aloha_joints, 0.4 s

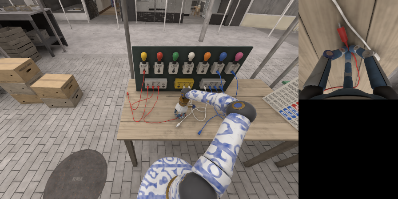R joints 47 70 60 90 114 -61 60, 570 -88 17, 1 2 -100, -87 49 0, 3, tips 0 -10 148, 10 5 148, -8 4 149. Torso joints 568. Base. Head 0 46. Camera 19 151 774, 70 0 -72, 0 -100 0
[0.823, 1.218, 1.042, 1.567, 1.989, -1.066, 1.047, 0.02, 0.000, -0.010, 0.148, 0.010, 0.005, 0.148, -0.008, 0.004, 0.149, 0.568, 0.000, 0.000, 0.000, -0.001, 0.801]

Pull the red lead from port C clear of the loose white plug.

[0.818, 1.229, 1.034, 1.562, 1.984, -1.063, 1.047, 0.07, 0.000, 0.011, 0.138, -0.013, -0.007, 0.133, 0.014, -0.009, 0.133, 0.568, 0.000, 0.000, 0.000, -0.003, 0.800]
